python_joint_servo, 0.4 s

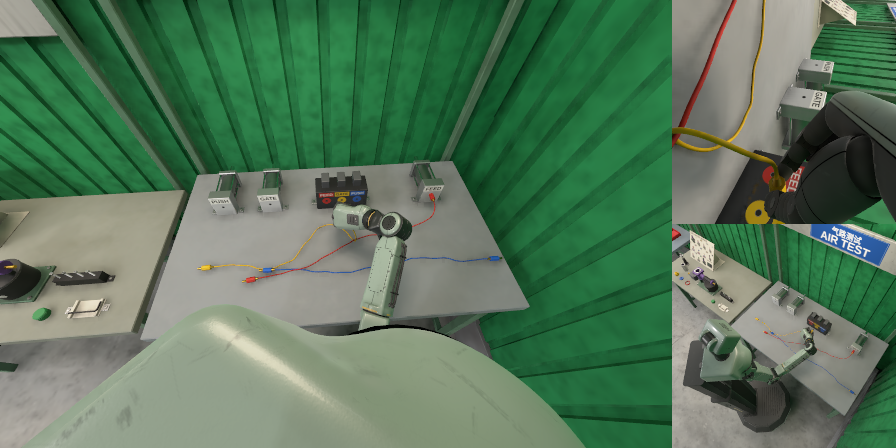R joints -26 11 102 54 -78 -125, 512 408 87, 57 59 -57, -72 69 -1, 2, tips 20 42 148, 22 73 150, 8 54 75, -14 52 68. Torso joints 670. Base. Head 43 54. Camera 83 50 790, 42 40 -81, 68 -73 0
arm.servo_j([-0.458, 0.184, 1.772, 0.935, -1.357, -2.175])
arm.gripper.move(0.002)
arm.move_thumb(0.020, 0.042, 0.148)
arm.move_index(0.022, 0.073, 0.150)
arm.move_middle(0.008, 0.054, 0.075)
arm.move_ring(-0.014, 0.052, 0.068)
torso.move(0.670)
base.move(0.000, 0.000, 0.000)
head.move(0.754, 0.949)

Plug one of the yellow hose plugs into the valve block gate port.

arm.servo_j([-0.469, 0.227, 1.712, 0.946, -1.351, -2.194])
arm.gripper.move(0.000)
arm.move_thumb(0.022, 0.049, 0.146)
arm.move_index(0.023, 0.066, 0.148)
arm.move_ring(-0.014, 0.052, 0.067)
